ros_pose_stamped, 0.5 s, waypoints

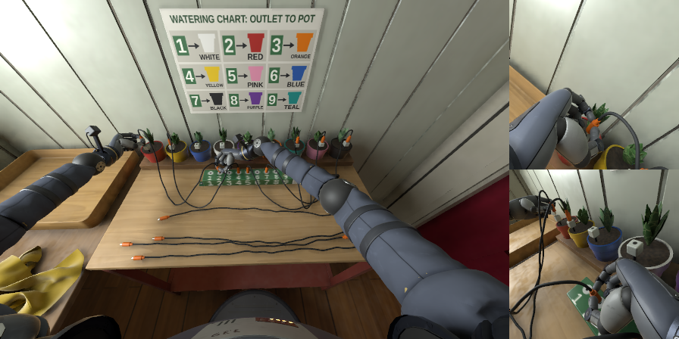R 602 155 64, -46 60 -66, 83 55 -7, 2, tips 17 35 106, 18 58 109, 7 44 66, -10 42 58, -22 41 53. L 698 458 152, 67 -62 -40, -68 -73 -1, 2, tips 17 -34 106, 18 -58 108, 7 -45 66, -10 -42 58, -22 -40 53. Base. Head 0 48. Camera 129 0 593, 67 0 -74, 0 -100 0
right_pose: {position: {x: 0.6019, y: 0.1547, z: 0.0643}, orientation: {x: -0.442, y: -0.796, z: -0.167, w: 0.380}}
right_gripper: {position: 0.0018}
right_thumb: {thumb_x: 0.0174, thumb_y: 0.0346, thumb_z: 0.1061}
right_index: {index_x: 0.0185, index_y: 0.0582, index_z: 0.1087}
right_middle: {middle_x: 0.0065, middle_y: 0.0445, middle_z: 0.0657}
right_ring: {ring_x: -0.0099, ring_y: 0.0417, ring_z: 0.0581}
right_little: {little_x: -0.0218, little_y: 0.0407, little_z: 0.0526}
left_pose: {position: {x: 0.6976, y: 0.4579, z: 0.1519}, orientation: {x: 0.777, y: -0.310, z: 0.512, w: 0.198}}
left_gripper: {position: 0.0020}
left_thumb: {thumb_x: 0.0175, thumb_y: -0.0342, thumb_z: 0.1060}
left_index: {index_x: 0.0183, index_y: -0.0579, index_z: 0.1078}
left_middle: {middle_x: 0.0067, middle_y: -0.0446, middle_z: 0.0659}
left_ring: {ring_x: -0.0100, ring_y: -0.0424, ring_z: 0.0582}
left_little: {little_x: -0.0218, little_y: -0.0404, little_z: 0.0529}
base: {forward: 0.0000, left: 0.0000, turn_left: 0.000}
head: {pan: -0.002, tilt: 0.837}

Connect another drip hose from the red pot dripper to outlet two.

right_pose: {position: {x: 0.6008, y: 0.1571, z: 0.0595}, orientation: {x: -0.424, y: -0.806, z: -0.167, w: 0.377}}
right_gripper: {position: 0.0000}
right_thumb: {thumb_x: 0.0178, thumb_y: 0.0380, thumb_z: 0.1050}
right_index: {index_x: 0.0192, index_y: 0.0542, index_z: 0.1066}
right_middle: {middle_x: 0.0065, middle_y: 0.0445, middle_z: 0.0659}
right_ring: {ring_x: -0.0099, ring_y: 0.0417, ring_z: 0.0582}
right_little: {little_x: -0.0215, little_y: 0.0407, little_z: 0.0527}
left_pose: {position: {x: 0.6976, y: 0.4580, z: 0.1446}, orientation: {x: 0.780, y: -0.306, z: 0.506, w: 0.204}}
left_gripper: {position: 0.0005}
left_thumb: {thumb_x: 0.0177, thumb_y: -0.0364, thumb_z: 0.1049}
left_index: {index_x: 0.0187, index_y: -0.0551, index_z: 0.1065}
left_middle: {middle_x: 0.0067, middle_y: -0.0446, middle_z: 0.0661}
left_ring: {ring_x: -0.0101, ring_y: -0.0425, ring_z: 0.0582}
left_little: {little_x: -0.0215, little_y: -0.0404, little_z: 0.0529}
